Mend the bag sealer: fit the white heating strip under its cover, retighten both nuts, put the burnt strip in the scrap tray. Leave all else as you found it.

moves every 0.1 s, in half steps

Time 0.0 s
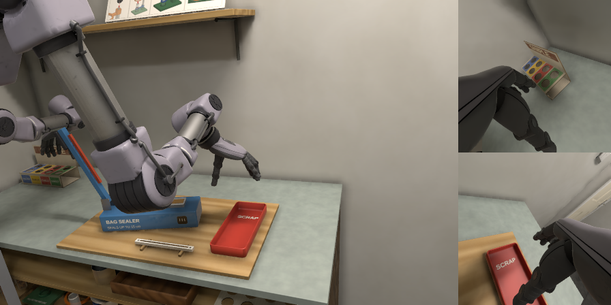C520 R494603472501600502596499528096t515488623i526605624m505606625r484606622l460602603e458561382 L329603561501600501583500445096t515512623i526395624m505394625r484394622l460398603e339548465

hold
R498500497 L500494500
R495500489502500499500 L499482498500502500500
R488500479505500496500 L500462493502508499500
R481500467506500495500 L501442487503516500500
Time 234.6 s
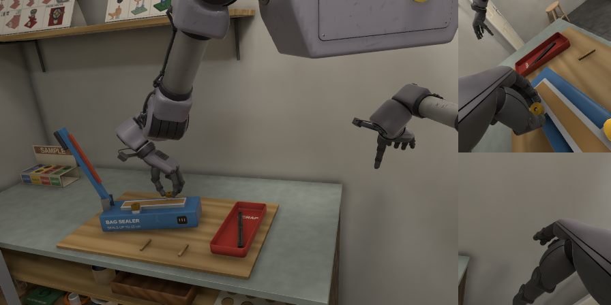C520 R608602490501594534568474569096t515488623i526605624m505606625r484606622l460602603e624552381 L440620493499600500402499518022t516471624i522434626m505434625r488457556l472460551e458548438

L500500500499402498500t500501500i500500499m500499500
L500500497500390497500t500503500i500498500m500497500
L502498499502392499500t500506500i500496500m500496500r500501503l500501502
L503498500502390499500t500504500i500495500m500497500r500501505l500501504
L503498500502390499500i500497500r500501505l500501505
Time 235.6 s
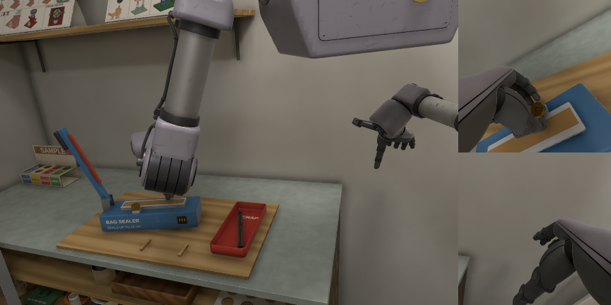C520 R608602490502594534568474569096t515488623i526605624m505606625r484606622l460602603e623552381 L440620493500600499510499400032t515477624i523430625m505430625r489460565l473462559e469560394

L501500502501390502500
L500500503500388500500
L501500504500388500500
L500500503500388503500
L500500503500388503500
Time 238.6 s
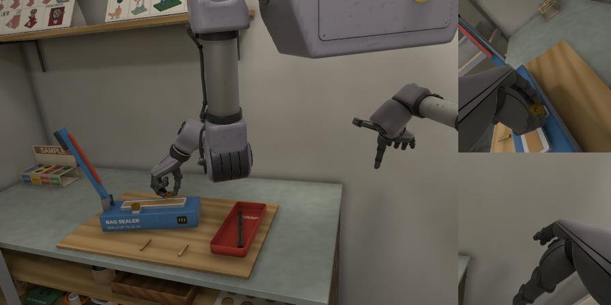C520 R608602490501594534568474569096t515488623i526605624m505606625r484606622l460602603e624552381 L441620494500600500597500475019t516471624i522437625m505437625r489460560l473462555e492564411

L499500498500614500500t501481494i499511497m500510497l500499498
L499500498502614499500t501478493i499512496m500511496r500499497l500499498
L499500498502616499500m500510496r500499498l500499498
L499500498502616499500
L498500497500612497500r500499499l500499499
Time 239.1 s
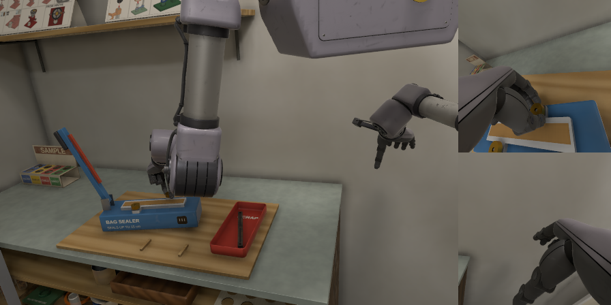C520 R608602490501594534568474569096t515488623i526605624m505606625r484606622l460602603e624552381 L441620494499600500530500405019t515471624i522437625m505437625r488458557l473461552e476562395

L496500498500612497500
L497500500499614498500
L497500500499616498500
L497500500499614498500
L496500501498616497500
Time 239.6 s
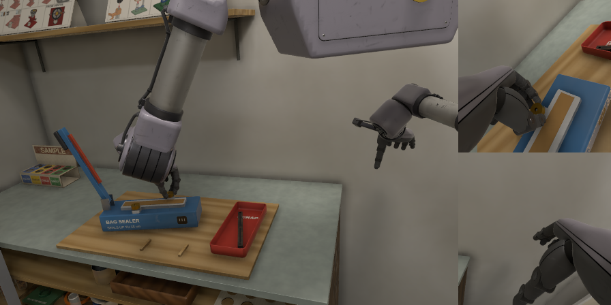C520 R608602490501594534568474569096t515488623i526605624m505606625r484606622l460602603e624552381 L441620493498600500437499422018t517470624i522437625m505437625r488457556l472460551e455555404

L496500501498616497500
L497500500498610497500
L499498498498594497500
L500498497496570498500t497480493i499514496m500508497l500499499
L500498497497538500500
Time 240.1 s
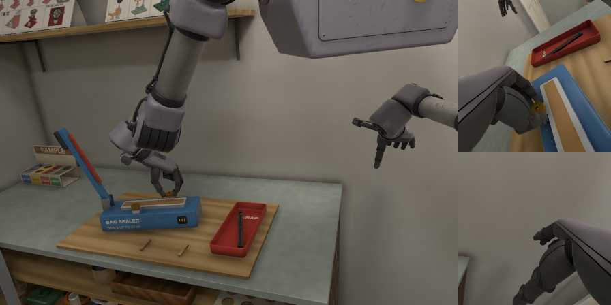C520 R608602491502594534568474569096t515488623i526605624m505606625r484606622l460602603e623552381 L440620494500600501400500495018t519470624i522435626m505439625r488457556l472460551e456550430

L501500494497516500500t495480493i499516495
L500500493
hold
Lt501476491i499518494m500507497
L500500493497504500500t501473489i498520493m500509496
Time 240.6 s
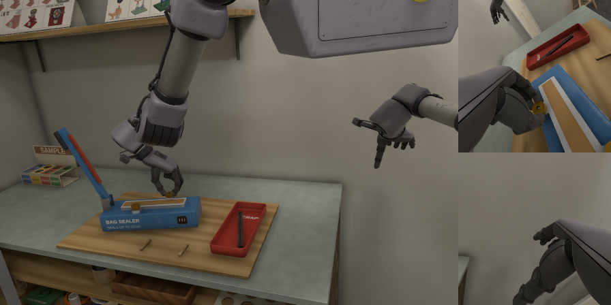C520 R608602491501594534568474569096t515488623i526605624m505606625r484606622l460602603e623552381 L440620494500600501400500502017t515469624i522434626m505440625r488457556l472460550e456549433

L500500493497510500500
L500500493497518500500t501473489
L500500493497526500500
L499500491496528501500
L497500490497526502500t507473489i498524491m500508496
